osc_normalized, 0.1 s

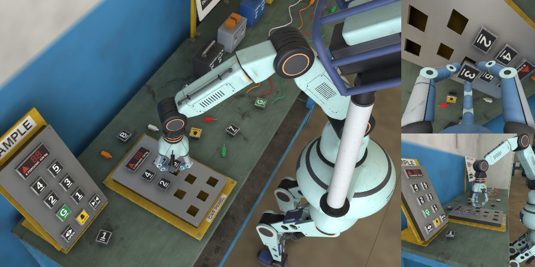R 392 356 84, 0 0 -100, 100 -1 0, 38, tips 0 -24 146, 25 15 146, -24 14 147. Base. Camera -20 957 1263, 28 -51 -81, -87 -50 2

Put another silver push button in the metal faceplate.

[0.001, -0.002, -0.016, 0.000, 0.000, 0.000, 0.68, 0.000, 0.000, 0.000, 0.000, 0.000, 0.000, 0.000, 0.000, 0.000, 0.000, 0.000, 0.000]
